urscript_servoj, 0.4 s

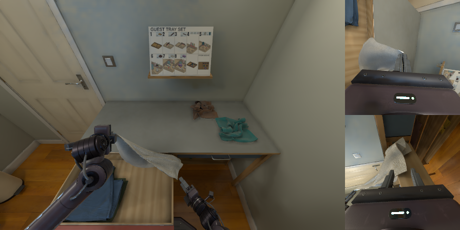R joints -2 38 -75 88 39 7 -59, 360 -55 761, 80 52 -31, -26 -18 -95, 46. L joints -4 40 -23 139 62 -82 -106, 471 295 1076, 74 24 -63, 65 0 76, 3. Torso joints 799. Base. Head 0 43. Camera 136 1 1515, 73 0 -68, 0 -100 0
servoj([-0.0390, 0.6651, -1.3025, 1.5404, 0.6813, 0.1267, -1.0322]) # right
rq_move(148) # right
servoj([-0.0640, 0.7038, -0.3941, 2.4320, 1.0805, -1.4373, -1.8533]) # left
rq_move(249) # left
set_torso([0.799])
set_base([0.000, 0.000, 0.0000])
set_head([0.0012, 0.7500])

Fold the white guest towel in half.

servoj([-0.0255, 0.6350, -1.2976, 1.5085, 0.6694, 0.1256, -1.0274]) # right
servoj([-0.0633, 0.7047, -0.3941, 2.4320, 1.0807, -1.4394, -1.8517]) # left
rq_move(255) # left
set_base([0.000, 0.000, -0.0001])
